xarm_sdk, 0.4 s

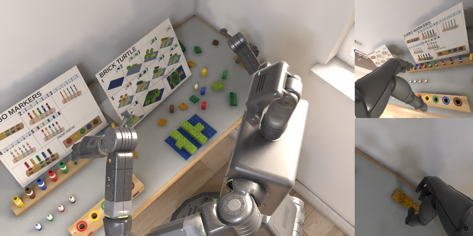R 132 -694 32, 0 0 -100, -51 -86 0, 27, tips 16 18 107, 16 76 108, 6 44 75, -10 40 66, -21 39 59. L 469 135 336, 0 0 -100, -100 0 0, 96, tips 15 12 123, 21 -106 124, 4 -106 125, -13 -107 122, -28 -104 102. Base. Camera 92 596 1455, 14 -51 -85, -95 -32 4
right.set_servo_cartesian([132.4, -694.3, 31.7, 179.9, 0.3, -30.5])
right.set_gripper_position(239)
right.move_thumb(16.1, 18.0, 106.6)
right.move_index(16.1, 76.3, 107.6)
right.move_middle(6.3, 43.6, 74.6)
right.move_ring(-9.6, 39.9, 65.6)
right.move_little(-21.2, 38.7, 59.2)
left.set_servo_cartesian([469.2, 135.0, 335.6, 179.9, 0.1, -90.0])
left.set_gripper_position(850)
left.move_thumb(15.1, 12.0, 123.1)
left.move_index(21.1, -105.7, 124.2)
left.move_middle(4.0, -106.2, 125.3)
left.move_ring(-12.5, -106.9, 121.5)
left.move_little(-28.1, -104.4, 102.2)
base.move(0.0, 0.0, 0.0)

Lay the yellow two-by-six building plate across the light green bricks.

right.set_servo_cartesian([135.1, -694.6, -4.2, 179.9, 0.0, -35.0])
right.set_gripper_position(238)
right.move_thumb(16.2, 18.1, 106.5)
right.move_index(15.9, 76.4, 107.5)
right.move_middle(6.3, 43.7, 74.9)
right.move_ring(-9.7, 40.0, 65.9)
right.move_little(-21.0, 38.7, 59.2)
left.set_servo_cartesian([469.6, 134.9, 335.5, 179.9, 0.0, -90.0])
